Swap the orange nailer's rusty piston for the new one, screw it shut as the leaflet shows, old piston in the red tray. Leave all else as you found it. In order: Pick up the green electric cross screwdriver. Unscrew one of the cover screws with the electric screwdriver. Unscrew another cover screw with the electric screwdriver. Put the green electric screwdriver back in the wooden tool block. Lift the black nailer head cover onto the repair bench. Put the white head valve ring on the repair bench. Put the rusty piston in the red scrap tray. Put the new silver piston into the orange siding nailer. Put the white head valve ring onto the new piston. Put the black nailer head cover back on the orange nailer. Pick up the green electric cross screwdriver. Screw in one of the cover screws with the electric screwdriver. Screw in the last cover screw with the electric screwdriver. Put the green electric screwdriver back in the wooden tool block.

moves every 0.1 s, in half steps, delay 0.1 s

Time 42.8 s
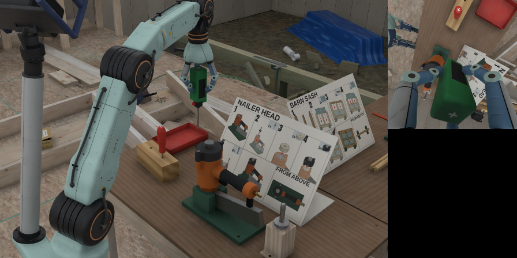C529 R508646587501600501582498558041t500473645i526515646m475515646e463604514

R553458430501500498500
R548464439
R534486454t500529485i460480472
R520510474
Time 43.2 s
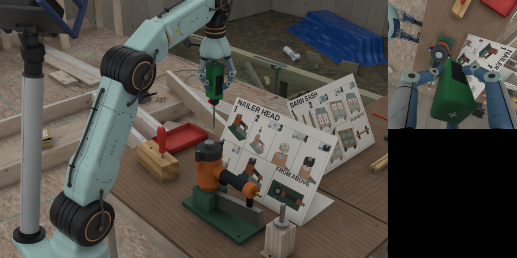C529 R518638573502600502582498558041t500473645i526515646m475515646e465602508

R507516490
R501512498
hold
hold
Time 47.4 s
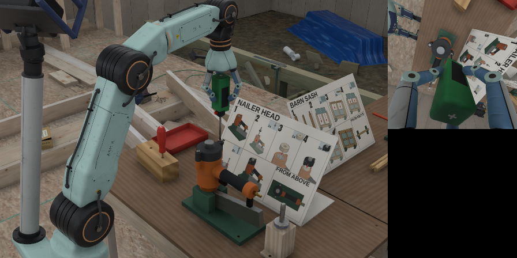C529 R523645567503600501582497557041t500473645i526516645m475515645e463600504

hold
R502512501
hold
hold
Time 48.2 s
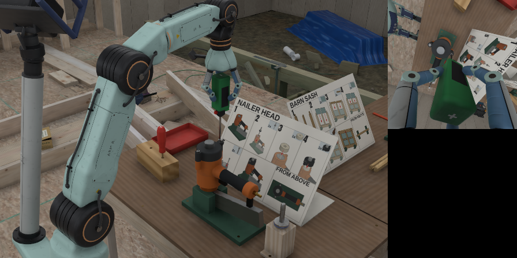C529 R523645567503600501582497557041t500473645i526516645m475515645e463600505

hold
R502498501
R498482499t500526488i459480471m541482472
R485462486
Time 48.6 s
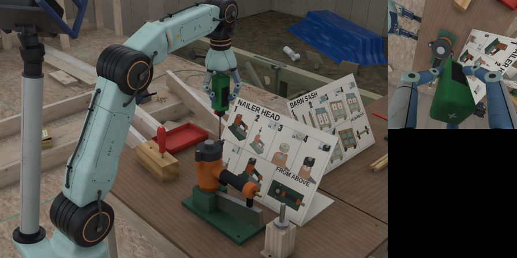C529 R523644567503600501582497557041t500473645i526516645m475515646e463600505

R466452470
R444466450
R430488438
R436502444
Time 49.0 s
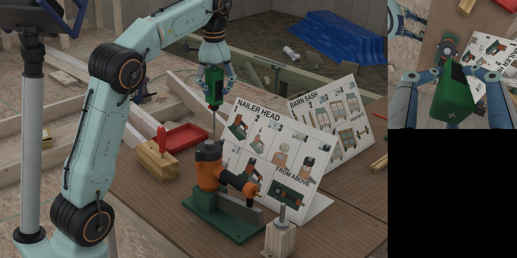C529 R516637561503600501582497557041t500473645i526515645m475515646e457597499

R455508460498500499500
R478512482
R493510496
R500506500
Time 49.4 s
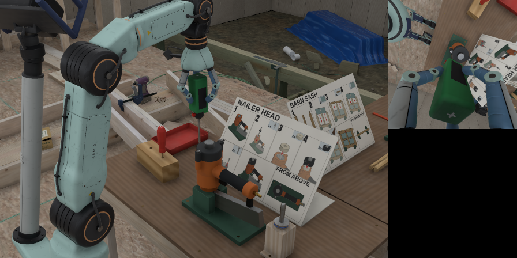C529 R506639552504600501582496557041t500473645i526515645m475515646e448593487

hold
hold
hold
R502508501499500502500
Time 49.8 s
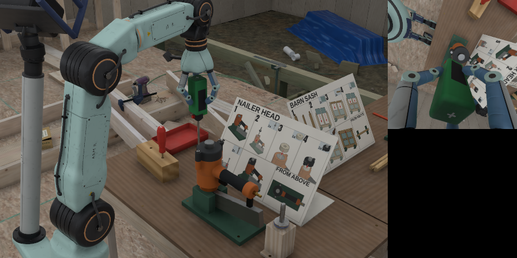C529 R506640552503600500582497557041t500473645i526515645m475515646e448593487

R502516501498500504500
R500518500
R500516500
R500516500
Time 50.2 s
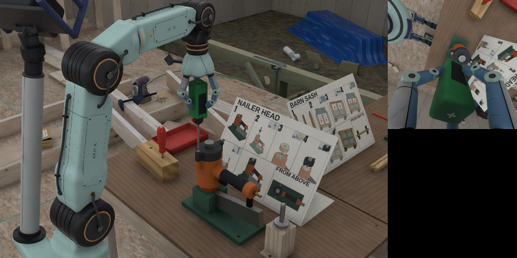C529 R506643552502600500582499558041t500473645i526515645m475515646e448593488

R500512500
R500506500
hold
R500502500
hold
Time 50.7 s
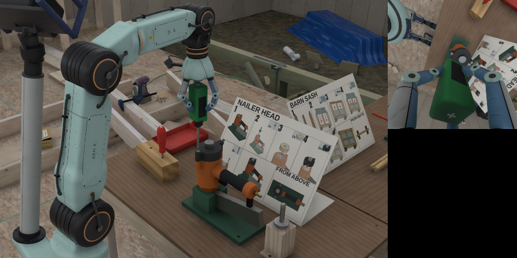C529 R506645552502600500582499557041t500473645i526515645m475515646e448593488

hold
R500504500
R500508500
hold
R500508500
Rt500525489i459481472m541482471
hold
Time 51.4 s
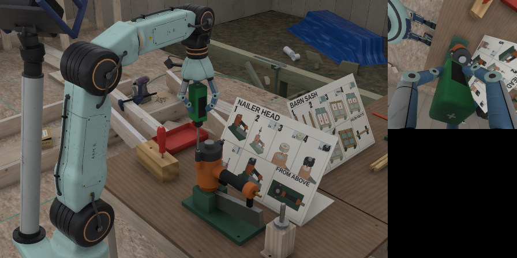C529 R506646552502600500582498557041t500473645i526515645m475515645e448593488

R502510501
hold
hold
hold
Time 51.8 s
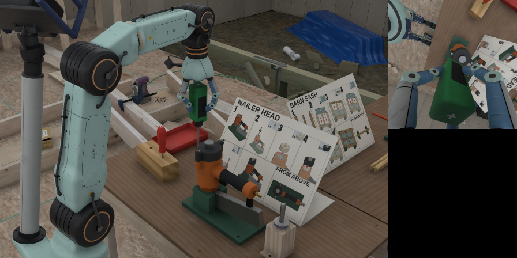C529 R506645552502600500582498557041t500473645i526515645m475515645e448593488

R500510500
hold
hold
R501510503m541483472
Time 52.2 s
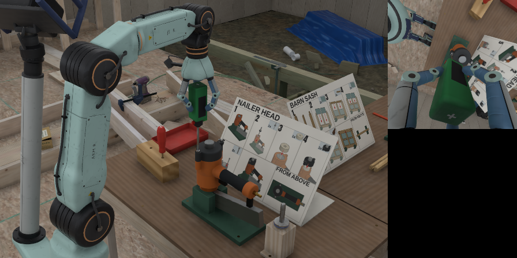C529 R506645552502600500582498557041t500473645i526515645m475515645e448593487

hold
R500510500
R500510500
hold
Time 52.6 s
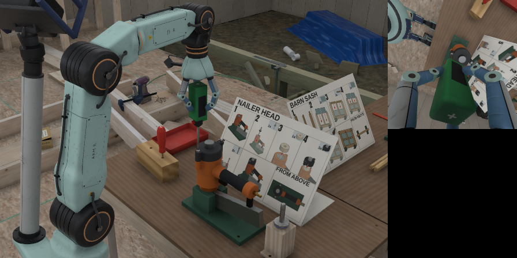C529 R506645552502600500582498557041t500473645i526515645m475515645e448593488

R502510501
hold
hold
hold
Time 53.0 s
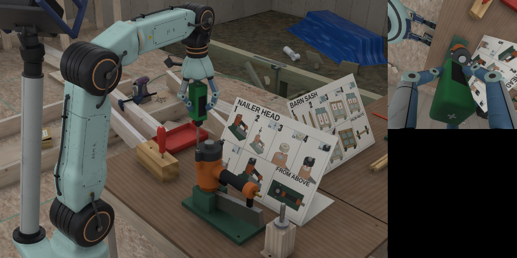C529 R506645552502600500582498557041t500473645i526515645m475515645e448593488

hold
R500510500
hold
hold
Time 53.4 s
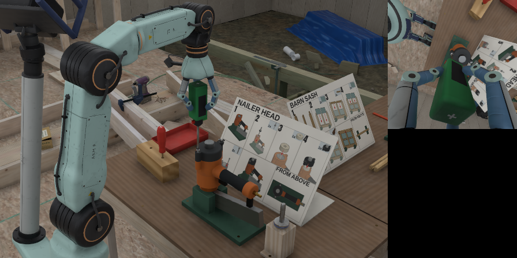C529 R506645552502600500582498557041t500473645i526515645m475515645e448593488

hold
R501510503
hold
hold
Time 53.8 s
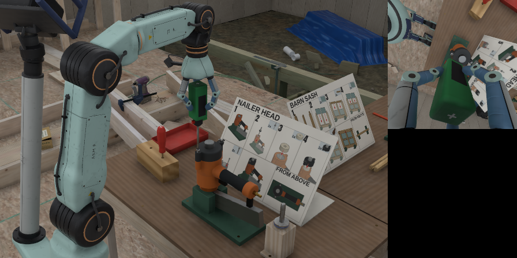C529 R506645552502600500582498557041t500473645i526515645m475515645e448593488

hold
R500510500
hold
hold
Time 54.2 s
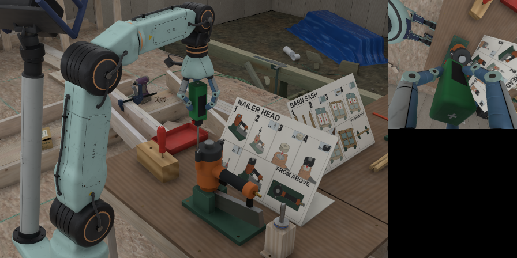C529 R506645552502600500582498557041t500473645i526515645m475515645e448593488

hold
hold
R502498501t500524489i459482472
R497486496
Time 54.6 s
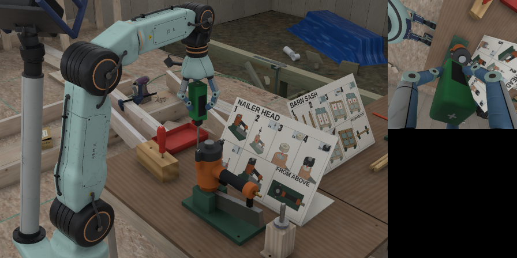C529 R506645552502600500582498557041t500473645i526515645m475515645e448593488

R480474486m541482471
R459474471
R445502462
R444538461500502500500
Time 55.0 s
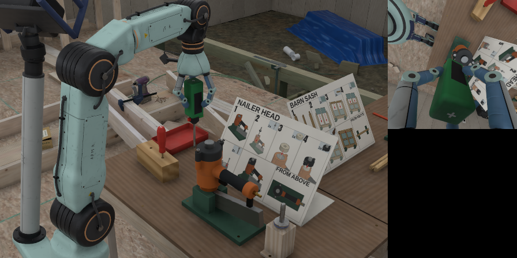C529 R501641549502600500582499557042t500473645i526515645m475515645e445592484

R465570476
R488590492
R500600500
R500600500
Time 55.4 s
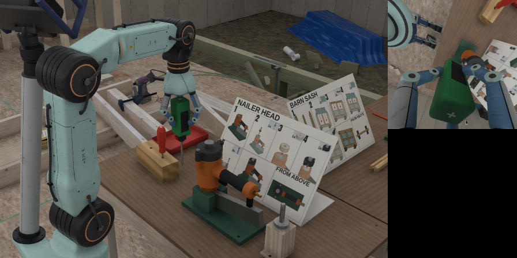C529 R494652544502600500582498557042t500473645i526515645m475515645e439591476

R498592499
R500584500
R511560505
R521534512
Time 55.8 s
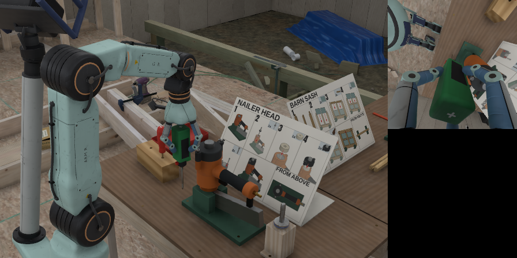C529 R494677544502600500582499557041t500473645i526515645m475515645e441591479

R520514514
R516504512
R513498509
R510498507
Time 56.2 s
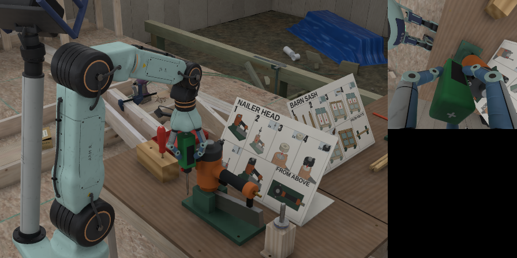C529 R498682547502600500582499557041t500473645i526515645m475515645e444592483

R508498506t500524490i458482471m542483470
hold
hold
Ri458483472m541483471
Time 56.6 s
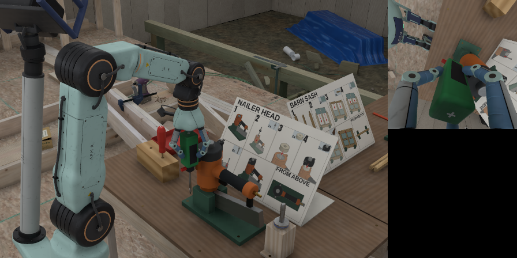C529 R499682548502600500582499557042t500473646i526515645m475515645e445592485

hold
hold
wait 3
R490496493
R479494489
